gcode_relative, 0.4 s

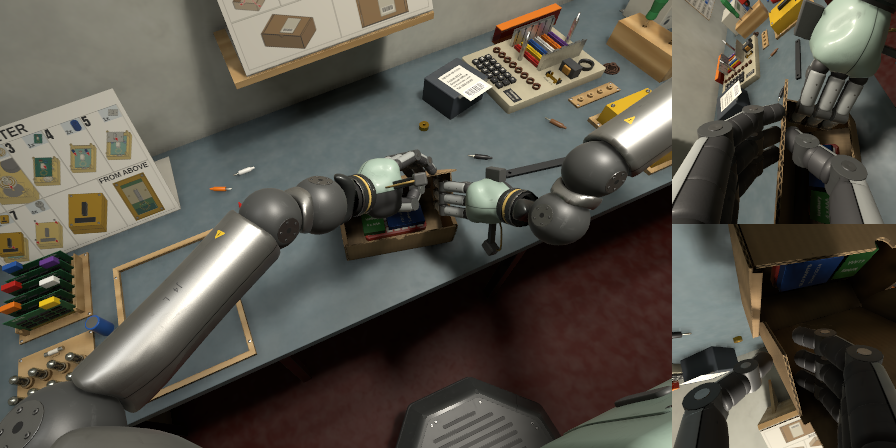R 530 -69 131, 80 18 -57, -2 96 28, 19, tips 0 -20 144, 23 17 146, 0 17 146, -23 17 146. L 524 9 221, 25 -82 -52, -76 17 -63, 0, tips 0 7 145, 23 -8 146, 0 -8 147, -23 -8 147. Base. Camera 179 243 763, 51 -11 -85, -38 -92 -11

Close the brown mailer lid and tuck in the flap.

T1 G91 G1 X-10.3 Y4.3 Z11.8 A-0.4 B-0.2 C0.5 S28.6
T1 M100 (thumb) 0.0 -5.2 -0.1
T1 M100 (index) 0.0 6.1 0.0
T1 M100 (middle) 0.0 4.7 -0.1
T1 M100 (ring) 0.0 6.0 0.0
